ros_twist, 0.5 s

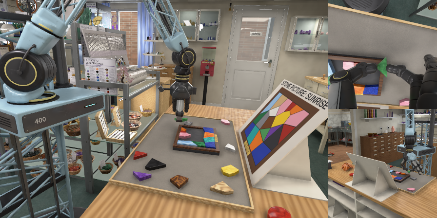R 459 406 63, -1 3 -100, -37 93 3, 21, tips 0 -25 158, 30 113 166, 0 19 161, -30 113 166. Camera 797 -408 383, -44 85 -30, 88 47 4

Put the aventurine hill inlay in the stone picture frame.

twist: {linear: {x: 0.094, y: -0.031, z: 0.002}, angular: {x: 0.01, y: 0.00, z: -1.45}}
gripper: {position: 0.006}
thumb: {thumb_x: 0.000, thumb_y: 0.000, thumb_z: 0.000}
index: {index_x: 0.000, index_y: 0.000, index_z: 0.000}
middle: {middle_x: 0.000, middle_y: 0.000, middle_z: 0.000}
ring: {ring_x: 0.000, ring_y: 0.000, ring_z: 0.000}
